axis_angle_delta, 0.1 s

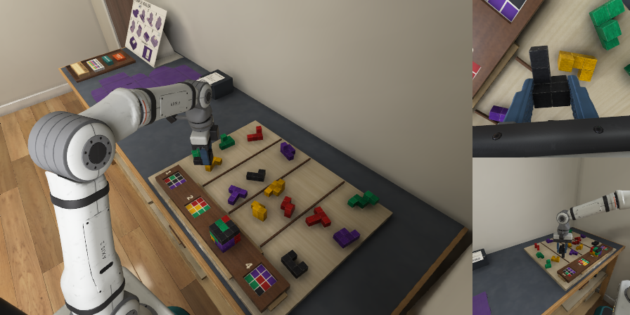R 532 124 103, 0 0 -100, 85 53 0, 37. Camera 88 -397 725, 54 49 -69, 62 -78 -6

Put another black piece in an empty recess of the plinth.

position: -4.0 3.5 0.1; rotation: 0.00 0.00 1.00 22.0; gripper: 2.9
